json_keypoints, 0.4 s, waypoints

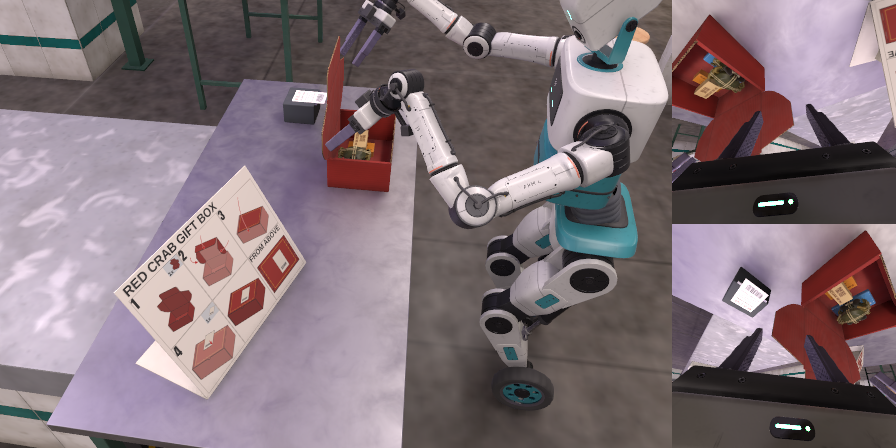R 736 -231 255, 47 44 -77, -68 73 0, 79. L 645 198 245, 61 -21 -76, 32 95 0, 81. Base. Camera 353 1267 981, 20 -70 -69, -96 -28 0
{"right": {"points": [680.1, -283.5, 347.7, 769.8, -267.2, 255.4, 702.3, -195.1, 255.3]}, "left": {"points": [571.1, 222.7, 336.2, 660.8, 245.7, 244.7, 628.7, 149.9, 244.9]}, "base": [0.0, 0.0, 0.000]}

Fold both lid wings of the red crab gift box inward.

{"right": {"points": [680.9, -283.3, 347.3, 770.7, -267.2, 254.9, 703.3, -195.0, 254.9]}, "left": {"points": [608.1, 220.3, 347.6, 700.1, 230.3, 256.0, 654.6, 140.2, 256.1]}}
